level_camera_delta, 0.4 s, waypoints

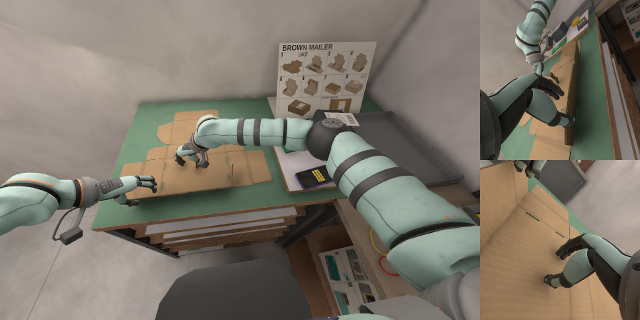R -171 488 338, -2 100 0, -97 -2 23, 44, tips 13 11 104, 18 67 105, 4 67 105. L -257 431 191, 13 98 12, -71 17 -68, 42, tips 13 -12 105, 18 -66 105, 4 -67 105. Base. Head -8 44. Camera 503, 2 80 60, 100 -2 0

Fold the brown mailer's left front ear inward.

R500506500500500500501t501500500i500500500m500500500 L485525523500504499501t500501500i500499500m500500500 B500500500 E500500
